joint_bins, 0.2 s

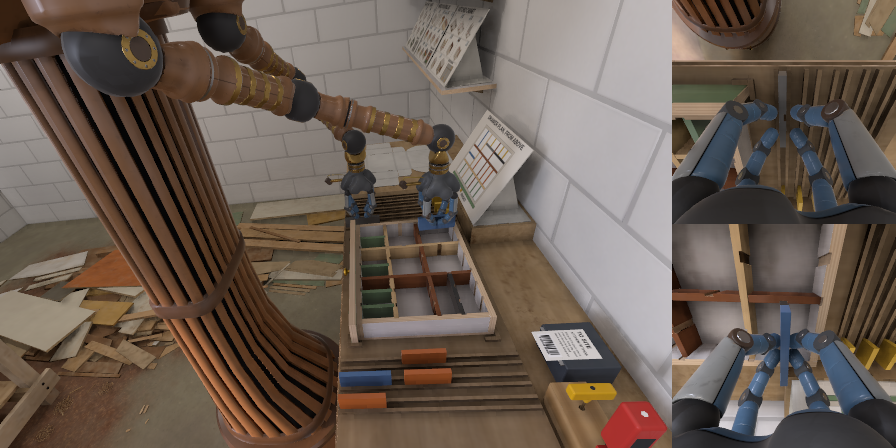R joints -67 66 102 60 -74 -68 -46, 656 171 132, -1 0 -100, 68 73 0, 15, tips 0 -17 178, 18 2 179, 2 17 178, -17 -1 177. L joints 82 63 -134 119 42 -72 13, 400 317 94, 0 1 -100, -71 70 1, 34, tips 0 27 179, 27 0 179, 0 -27 179, -27 0 179. Torso joints 630. Base. Camera 456 -780 793, -12 82 -56, 99 5 -13

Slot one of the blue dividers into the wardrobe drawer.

128 128 128 128 128 128 128 0 128 128 128 128 128 128 128 128 128 128 128 128 127 127 128 128 128 127 128 44 128 128 128 128 128 128 128 128 128 128 128 128 128 128 128 128
